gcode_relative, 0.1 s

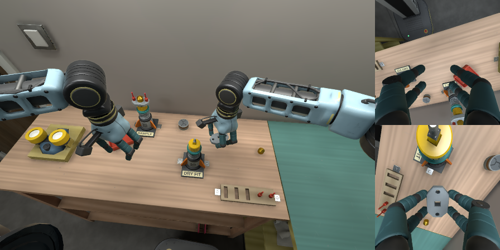R 478 -46 974, 1 0 -100, 87 49 1, 36, tips 19 -25 130, 19 27 131, -19 26 131, -19 -26 131. L 346 231 1055, 0 0 -100, 23 97 0, 46, tips 19 31 131, 19 -31 131, -19 -31 131, -19 31 131. Base. Camera 128 13 1482, 60 9 -79, 15 -99 0

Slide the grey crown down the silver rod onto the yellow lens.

T1 G91 G1 X-9.0 Y15.3 Z16.7 A-0.1 B0.2 C-4.9 S21.0
T2 G91 G1 X0.0 Y0.0 Z0.0 A0.0 B0.0 C0.0 S45.6
